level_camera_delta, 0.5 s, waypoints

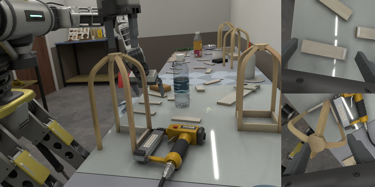R -54 51 647, 0 100 0, 80 0 -59, 70. L 11 306 994, 20 87 46, 92 0 -40, 110. Base. Camera 359, -3 29 96, 100 9 0

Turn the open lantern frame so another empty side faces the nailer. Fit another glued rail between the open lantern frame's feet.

R475503511500475501500 L499500500500500500500
